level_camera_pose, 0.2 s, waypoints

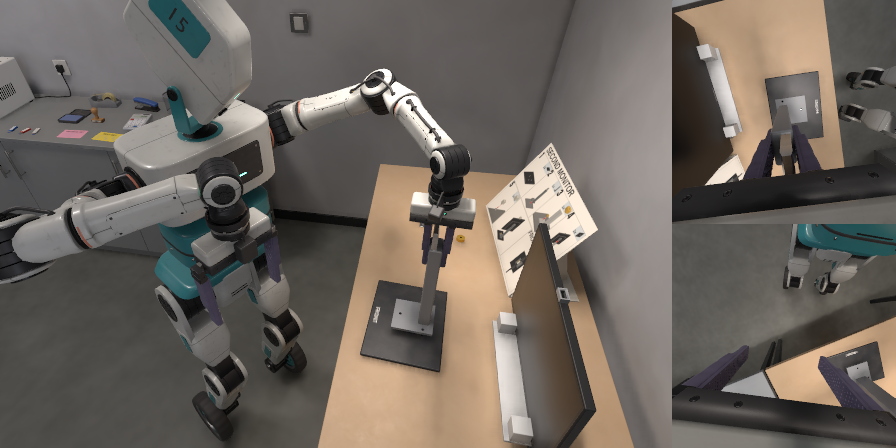R -184 626 538, 0 100 0, 68 0 73, 128. L 209 708 708, 0 100 -1, -97 0 25, 30. Base. Camera 965, -2 65 76, 100 2 0
R454657384500600500568500573128 L552677427500600499403500525030 B500500500

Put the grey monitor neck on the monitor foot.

L552679427500600499403500525000
